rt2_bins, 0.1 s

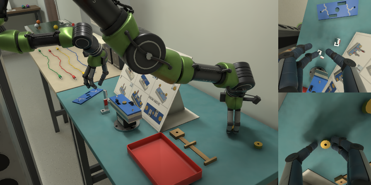R 648 -162 18, 0 0 -100, -52 -85 0, 36, tips 0 -27 145, 12 26 147, -12 25 147. L 253 228 122, -12 10 -99, 90 44 -6, 25, tips 0 11 146, 12 -40 147, -12 -23 147. Base. Camera 88 -821 584, 28 85 -45, 93 -35 -7

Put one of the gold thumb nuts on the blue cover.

0 128 128 128 128 128 128 225 128 132 128 128 125 128 128 125 128 128 128 128 128 128 128 204 128 128 128 128 128 128 128 128 128 128 128 128
